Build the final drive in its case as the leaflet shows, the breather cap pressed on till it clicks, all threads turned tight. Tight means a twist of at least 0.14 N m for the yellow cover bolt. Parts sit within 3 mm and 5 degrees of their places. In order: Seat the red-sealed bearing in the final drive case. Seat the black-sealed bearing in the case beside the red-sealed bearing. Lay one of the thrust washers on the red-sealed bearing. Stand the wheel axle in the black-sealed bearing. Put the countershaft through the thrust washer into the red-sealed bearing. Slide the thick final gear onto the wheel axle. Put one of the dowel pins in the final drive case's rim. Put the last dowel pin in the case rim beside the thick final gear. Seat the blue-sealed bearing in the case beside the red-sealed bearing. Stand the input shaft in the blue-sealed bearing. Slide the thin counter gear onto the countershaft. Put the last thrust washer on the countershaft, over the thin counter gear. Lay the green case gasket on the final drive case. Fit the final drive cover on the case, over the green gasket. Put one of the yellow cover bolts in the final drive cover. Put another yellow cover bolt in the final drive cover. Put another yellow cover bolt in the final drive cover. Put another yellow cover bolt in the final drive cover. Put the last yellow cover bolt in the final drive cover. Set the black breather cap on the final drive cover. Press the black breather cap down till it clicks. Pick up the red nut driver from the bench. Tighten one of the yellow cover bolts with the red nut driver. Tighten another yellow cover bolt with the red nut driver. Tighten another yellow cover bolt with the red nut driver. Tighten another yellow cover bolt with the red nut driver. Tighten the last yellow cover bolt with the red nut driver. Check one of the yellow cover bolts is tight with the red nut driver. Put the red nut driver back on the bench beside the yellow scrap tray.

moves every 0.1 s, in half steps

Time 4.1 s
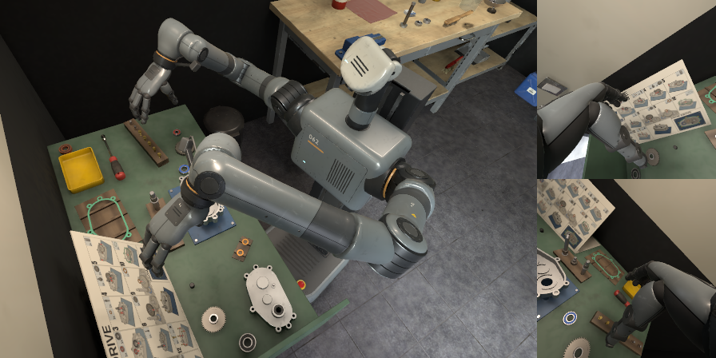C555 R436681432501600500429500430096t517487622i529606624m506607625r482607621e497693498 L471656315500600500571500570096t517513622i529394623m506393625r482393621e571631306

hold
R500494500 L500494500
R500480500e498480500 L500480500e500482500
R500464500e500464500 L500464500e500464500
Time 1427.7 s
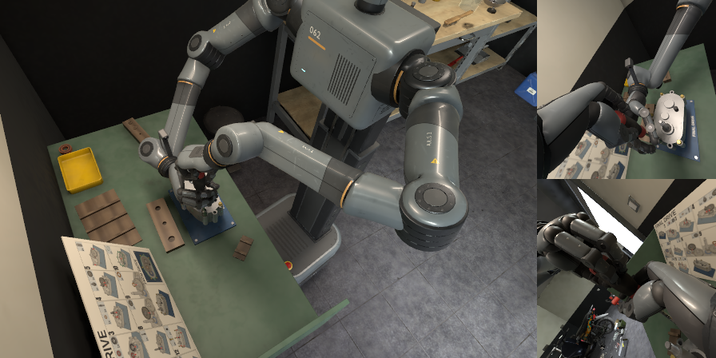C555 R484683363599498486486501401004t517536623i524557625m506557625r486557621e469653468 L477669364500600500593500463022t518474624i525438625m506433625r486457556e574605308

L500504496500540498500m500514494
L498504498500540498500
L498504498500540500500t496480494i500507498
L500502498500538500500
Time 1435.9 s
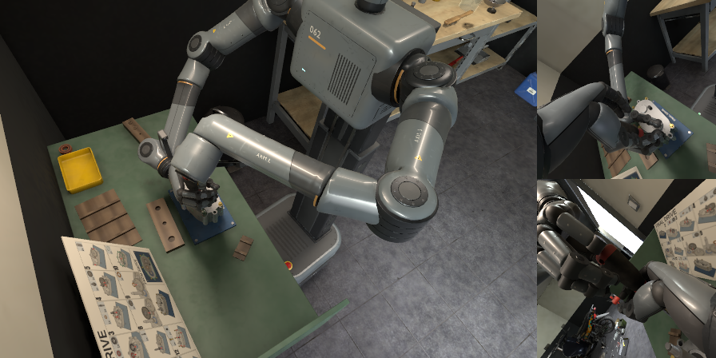C555 R484683363599498487487501401004t517536623i524557625m506557625r486557621e469653468 L476668364499600499541500409046t517486624i526423625m506424625r487459565e565605311

L502512496500418498500t500499500
L504512498502418498500m500499500r500501504e535490489
Ri500496499e502498506 L504514500504420498500e533524488
L506514500504430498500r500502503e523540494
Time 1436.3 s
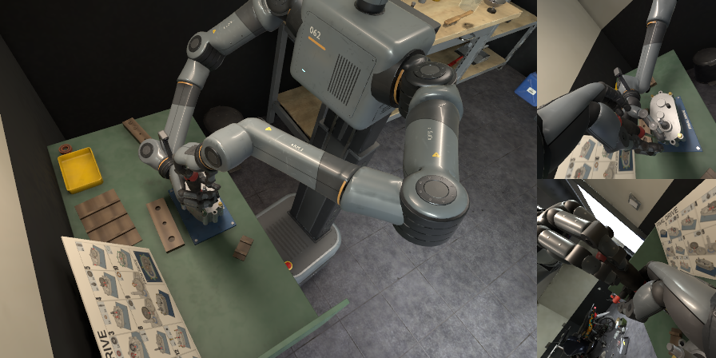C555 R484683362599498488488501401005t517536623i525558625m506557625r486557621e469653467 L476668364499600498585500447048t517486624i526421625m506421625r487459568e573602308

L506514498504442498500e512534497
L502514498504462498500r500502501e508526499
Ri500501500 L498502502502484500500r500500497e502512500
Ri500502501 L500500502r500499497
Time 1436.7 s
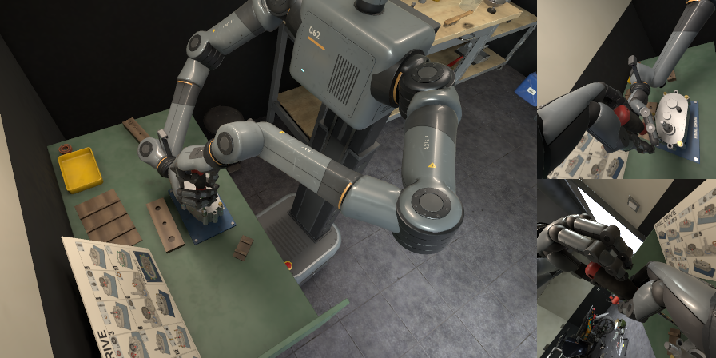C555 R483683363599498487487501401003t517536623i524555624m506557625r486557621e469653468 L476670364501600500596499473048t517485624i526421625m506421625r487461569e574607308

hold
hold
hold
hold
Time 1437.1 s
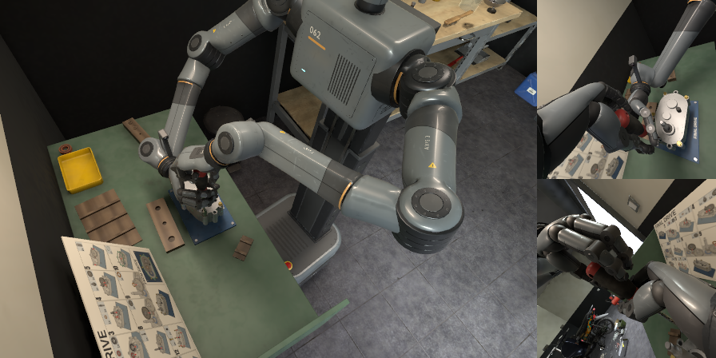C555 R484683363599498486486501401004t517536623i524557625m506557625r486557621e469653468 L476670364501600500596500473048t517485624i526421625m506421625r487460567e574608308

hold
hold
hold
hold
